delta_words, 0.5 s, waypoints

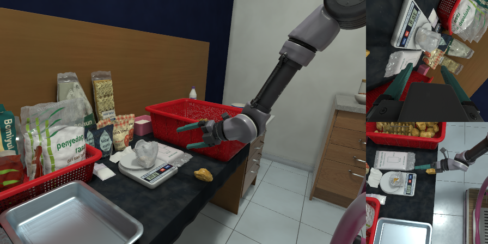R 23 300 725, -77 41 49, -51 -86 -9, 70. Camera 472, 2 31 95, 100 -5 0

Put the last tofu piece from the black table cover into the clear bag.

R right 57 down 50 near 10 tipaway 43 ccw 12 tipright 13
